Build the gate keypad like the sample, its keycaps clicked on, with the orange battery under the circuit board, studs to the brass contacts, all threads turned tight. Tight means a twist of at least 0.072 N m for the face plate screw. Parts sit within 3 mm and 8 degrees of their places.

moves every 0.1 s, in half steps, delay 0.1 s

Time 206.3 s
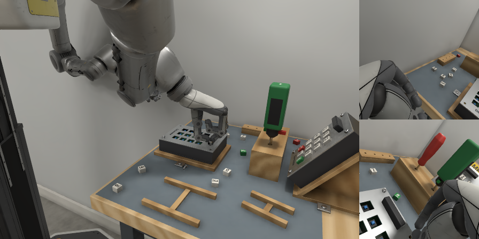C521 R519566389510599501599490504000t518541623i519559625m507547574r489545566e486478309 L475560455532569435415491448003t517464622i518435624m507453581r489456571e368534528

R500510502
R498508500
R496506501
R498504500
R498502500
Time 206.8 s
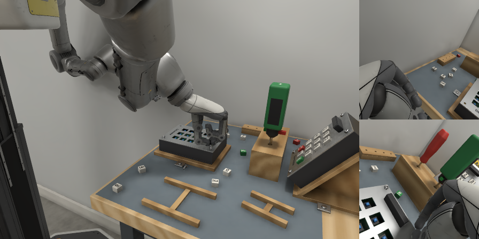C521 R519569389510599501599490504000t518541623i519559625m507547574r489545566e485480310 L475560455532569435415491448003t517464622i518435624m507453581r489456571e368534528

hold
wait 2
R498500500
R498502502
hold
hold
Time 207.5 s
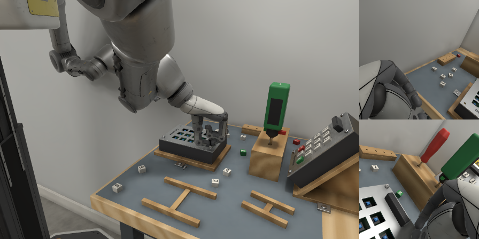C521 R520570389510599501599490504000t518541623i519559624m507547574r489545566e485481310 L475560455532569435415491448003t517464622i518435624m507453581r489456571e368534528

hold
R498500498
R498502498
R498502500
hold
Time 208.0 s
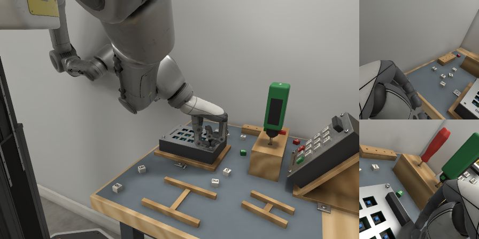C521 R520571389510599501599490504000t518541623i519559624m507547574r489545566e485481310 L475560455532569435415491448003t517464622i518435624m507453581r489456571e368534528

R498496500
R498494500
hold
R498494500
hold
hold
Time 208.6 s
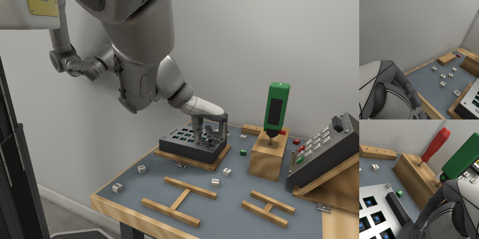C521 R520570389510599501599490504000t518541623i519559625m507547574r489545566e485481310 L475560455532569435415491448003t517464622i518435624m507453581r489456571e368534528

R498496500
hold
R500498498
R499500496
hold
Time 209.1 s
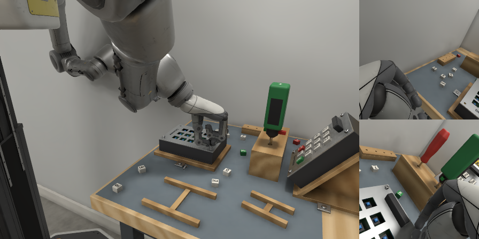C521 R520570389510599501599490504000t518541623i519559625m507547574r489545566e485481310 L475561455532569435415491448003t517464622i518435624m507453581r489456571e368534528

R500500500
R501500504
R499498504
R497498507
hold
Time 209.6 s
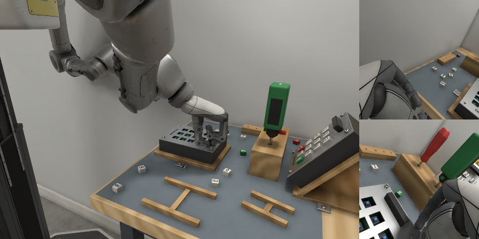C521 R520570389510599501599490504000t518540623i520558624m507547574r489545566e485481310 L475560455532569435415491448003t517464622i518435624m507453581r489456571e368534528

R495498503
hold
R494498499
R496498499
R498498498
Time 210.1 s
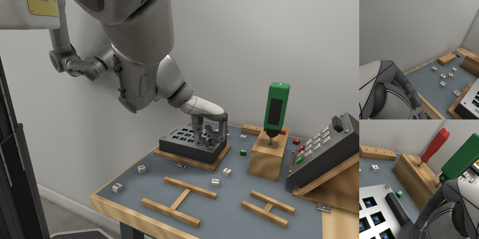C521 R519570389511599501599489504000t518541623i519559625m507547574r489545566e485481310 L475561455532569435415491448003t517464622i518435624m507453581r489456571e368534528

R500498498
R500498500
R498498502
R498500502
hold
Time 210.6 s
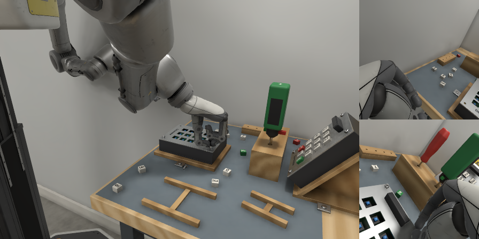C521 R520570389510599501599490504000t518541623i519559625m507547574r489545566e485481310 L475560455532569435415491448003t517464622i518435624m507453581r489456571e368534528

hold
hold
hold
hold
R498498502
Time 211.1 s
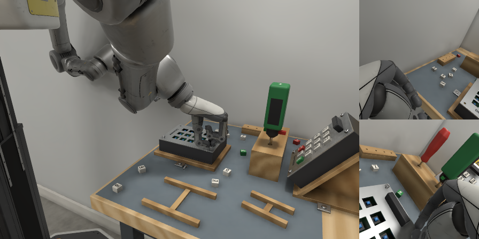C521 R520570389510599501599490504000t518541623i519559625m507547574r489545566e485481310 L475560455532569435415491448003t517464622i518435624m507453581r489456571e368534528

hold
hold
R498500502
R498502502
R498502502
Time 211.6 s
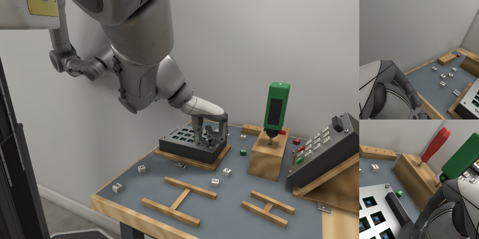C521 R520571389510599501599490504000t518541623i519559625m507547574r489545566e485481310 L475560455532569435415491448003t517464622i518435624m507453581r489456571e368534528

hold
R498498502e505496505
R498494502e507492505
hold
hold
hold
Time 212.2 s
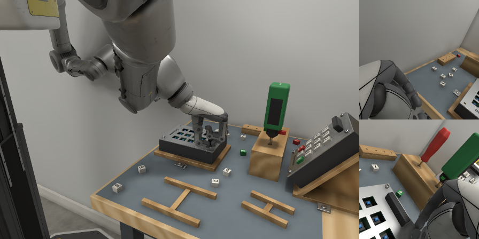C521 R520570389510599501599490504000t518541623i519559624m507547574r489545566e486481310 L475560455532569435415491448003t517464622i518435624m507453581r489456571e368535528

R498496502t500502499i500497499
Rt500499500i500499500
Ri500501500
Rt500499500
Rt500499500i500503500
Rt499496500i499505500m500500502r500499503
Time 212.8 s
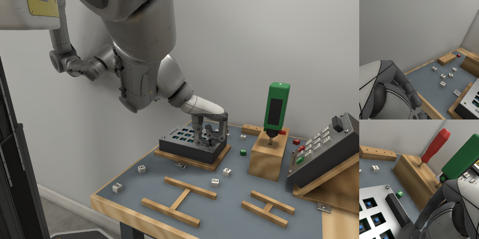C521 R520570390510599501599490504000t518540623i519559625m507547574r489545566e486481310 L475560455532569435415491448003t517464622i519435624m507453581r489456571e368535528

Rt499493499i499508499r500499504
Ri499507499m500500502r500499504
Rm500500502
Rt500499500m500500502r500500502
R498488502m500500502r500500501
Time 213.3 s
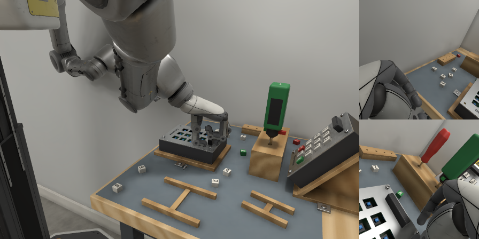C521 R520570390510599501599490504008t517533622i518568624m507547577r489543570e486481310 L475560455532569435415491448003t517464622i518435624m507453581r489456571e368535528

R499470506500498500500m500500502
R508460529500490500500m500500502
R519464566500478498500e533478536
R529474596500468498500e542486558
R534486609500460498500e541490565
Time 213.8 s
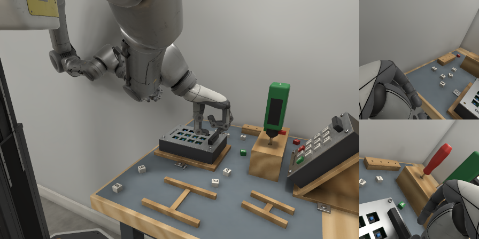C521 R522563397511599502599489512009t517533622i518569624m507547580r489543571e489477313 L475560455533569435415491448003t517464622i518435624m507453581r489456571e368535528

R537494613502454498500e537492566
R535502613503450497500e534496568
R535510611503448497500e531500573
R535518611503448497500e526510578
R534528607503452497500e520518582
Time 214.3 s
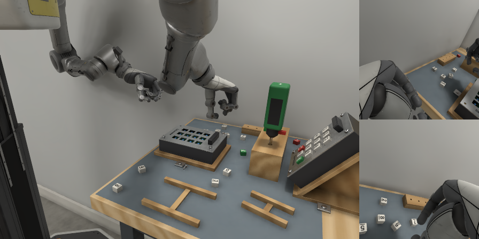C521 R532563427511599506584487552009t517533622i518569624m507547580r489543571e499475332 L475560455533569435415491448003t517464622i518435624m507453581r489456571e368534528

R532540599503460497500e510534582
R525544576503468497500e501544567
R514544546504480499500e492546545
R504536520504490499500e489540523
R499516504e491526506
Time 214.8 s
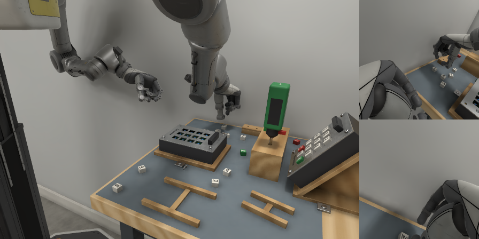C521 R540574451509599511562486577009t517533622i518569624m507547580r489543571e502482352 L475561455532569435415491448003t517464622i518435624m507453581r489456571e367534528

hold
hold
hold
R502512498
R503524497
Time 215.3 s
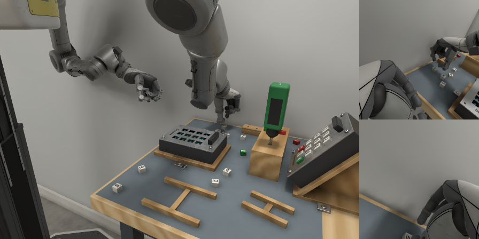C521 R540576451509599512561484578009t517533622i518569624m507547580r489543571e501485352 L475560455533569435415491448003t517464622i518435624m507453581r489456571e367534528

R500530498
R499526496
R497514497
R498504498
hold
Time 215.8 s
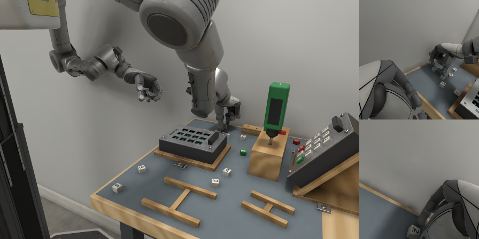C521 R541582451509599512561485578008t517533622i518569624m507547580r489543571e499491353 L475560455533569435415491448003t517464622i518435624m507453581r489456571e367534528

hold
Rt500503500i500497500
Rt501505500i501495500
hold
Rt501505500i501495500
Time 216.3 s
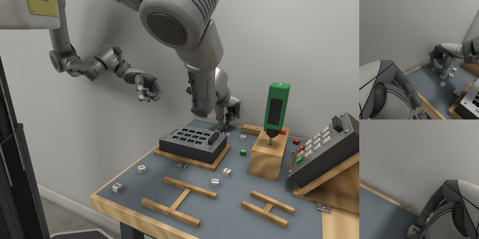C521 R541582451509599512561485578005t517536622i519566624m507547580r489543571e499491353 L475561455533569435415491448003t517464622i518435624m507453581r489456571e367534528

Rt501505500i500495500
Rt500502499i500497499
Rt500504498i500495497m500500497r500500497
hold
R498492498m500500496r500500497
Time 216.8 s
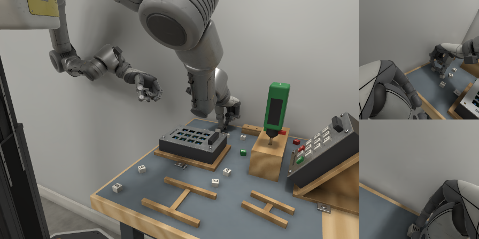C521 R541582451509599512561484578001t518538622i519564624m507547579r489543571e499491353 L475560455533569435415491448003t517464622i519435624m507453581r489456571e367534528

R495474495500498498500m500500497r500500497
R487452478498498498500m500500497r500500497
R475436452496498499500m500500497r500500497e521426456
R460434429491496498500m500500497r500501497
R449444409489496498500
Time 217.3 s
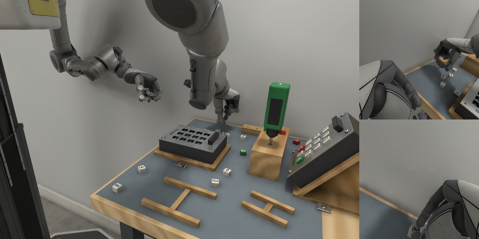C521 R538574446510599511560485579001t518538622i519564624m507547574r489544565e501482347 L475561455532569435415491448003t517464622i518435624m507453581r489456571e367534528

R443458398487496499500t500505499m500501497r500501498
R441470392487494499500
R441484392487494499500t500505498r500501498e479452423
R442496396489496498500e474464428
R452508414492496500500e472484441
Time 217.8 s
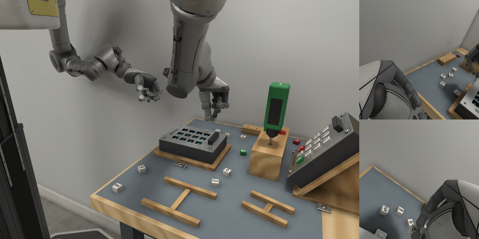C521 R524563419513599501556491582002t518538623i519564624m507548570r489545562e499466325 L475560455532569435415491448003t517464622i518435624m507453581r489456571e367534528

R467522442494498501500e477506460
R480522467494498501500e488510482
R493512487e497504495
Re500502502
hold
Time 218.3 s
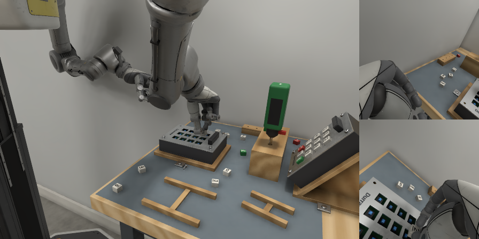C521 R517567405514599497555495584002t518538622i519564624m507548570r489546561e493466315 L475560455532569435415491448003t517464622i518435624m507453581r489456571e368535528

R496496501
R496500499502498502500t500505499
R497504497504496501500t500505499
R497508497504494501500t500505499
R498508498t500505498
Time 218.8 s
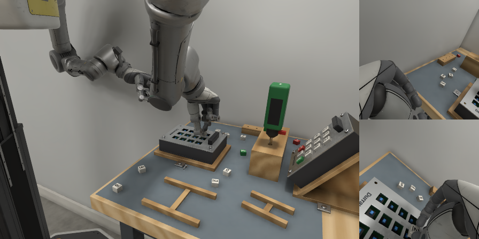C521 R516568405513599498553494584002t518538623i519564624m507548570r489546561e493467314 L475560455532569435415491448003t517464622i518435624m507453581r489456571e367534528

R498504500t500505498
R498502500t500505498
R497500503t500505498
R495500505t500505498
R497500505506500501500t499505498
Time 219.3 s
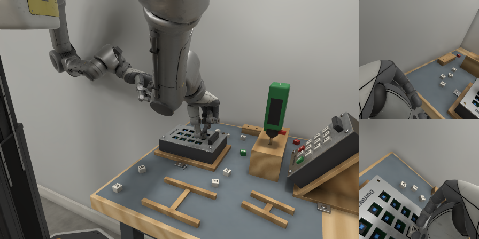C521 R516569405513599499552494585002t518538622i519564624m507548570r489546561e492468314 L475560455532569435415491448003t517464622i518435624m507453581r489456571e368534528

R498500498515500503500t499505498
R501502494520500506500t500505498i501496498
R502504491522500507500t500505498
R500502492517500504500t499505498
Rt499505498
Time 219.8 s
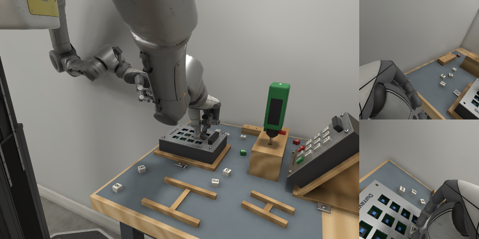C521 R516570405509599512552485584002t518538622i519564624m507548570r489546561e485476307 L475560455532569435415491448003t517464622i518435624m507453581r489456571e367534528

Rt499505499
Rt499505499
Rt499505499
Rt499502499i500498499
Rt500500499i500499500
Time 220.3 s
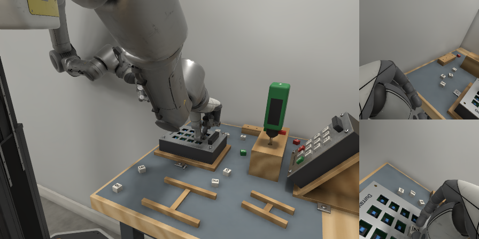C521 R516570405508598515552483583002t518538622i519564624m507548570r489546561e482478305 L475561455532569435415491448003t517464622i518435624m507453581r489456571e368534528

Rt500499500i500501500
Rt500499500
Rt500498500i500502500
Rt499496500i499504500m500499504r500499504
Rm500500506r500499506
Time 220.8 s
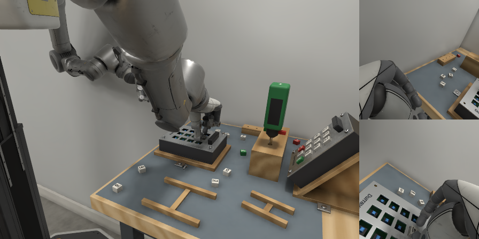C521 R516570405508598515552482583003t517537622i519565624m507548570r489546561e482478305 L475560455532569435415491448003t517464622i518435624m507453581r489456571e368534528

Rm499500507r500498507
Rm499500506r500499506
Rm500499504
R500490498500504500500m500500502
R498472492502508502500m500500502r500500501e505474495
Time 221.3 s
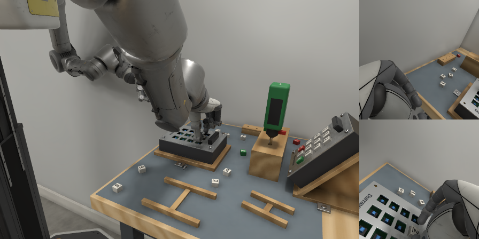C521 R516570405508598515552482583008t517534622i518569624m507547578r489543570e482478305 L475560455532569435415491448003t517464622i518435624m507453581r489456571e368534528

R501466475502520502500e493470479
R503474450503538503500e474484465
R504484434503552505500e463498461
R503494432505560505500e464506467
R502504436505564505500
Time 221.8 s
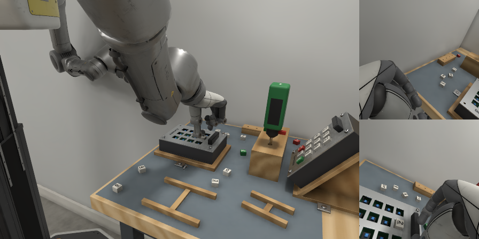C521 R518564395510598516573483566008t517534622i518569624m507547580r489543571e477474298 L475560455532569435415491448003t517464622i518435624m507453581r489456571e368534528

R503508440505564505500
R503514442505562503500
R503518440506564501500e476534493
R502524442506562501500e481536498
R502530442506560501500e482540502
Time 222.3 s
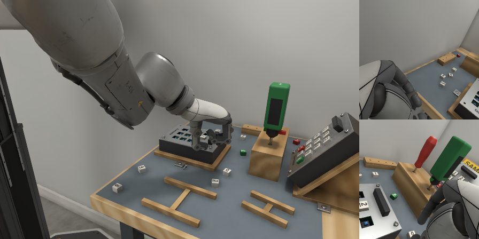C521 R519567378514598515598484513008t517533622i518569624m507547580r489543571e469479292 L475560455532569435415491448003t517464622i518435624m507453581r489456571e368534528

R502536452504552499500e485544507
R501540469502538500500e491544514
R500532484502524498500e495534513
R499514496
R498502500
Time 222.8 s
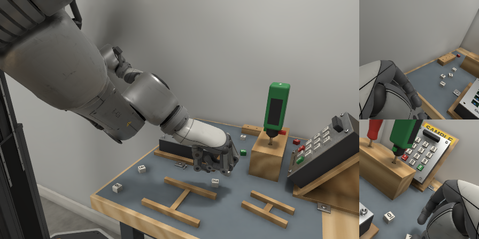C521 R520576367519597513595485472008t517533622i518569624m507547580r489543571e465489293 L475560455532569435415491448003t517464622i518435624m507453581r489456571e368535528

hold
hold
R498512502498498500500
R498524502
R498530500500498502500
